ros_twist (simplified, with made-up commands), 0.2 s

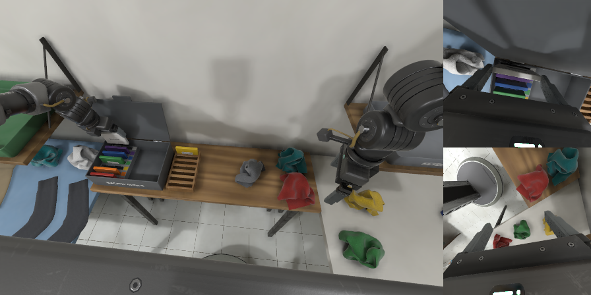R 381 -270 302, 0 0 -100, 94 -34 0, 110. L 598 530 143, 29 0 -96, 0 -100 0, 99. Base. Head 6 54. Camera 123 7 778, 58 6 -81, 10 -99 0

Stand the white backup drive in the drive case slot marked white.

right_twist: {linear: {x: 0.000, y: 0.000, z: 0.000}, angular: {x: 0.00, y: 0.00, z: 0.00}}
right_gripper: {position: 0.110}
left_twist: {linear: {x: 0.003, y: -0.001, z: -0.086}, angular: {x: 0.00, y: 0.00, z: 0.00}}
left_gripper: {position: 0.088}
cmd_vel: {linear: {x: 0.000, y: 0.000}, angular: {z: 0.00}}
head: {pan: 0.00, tilt: 0.00}
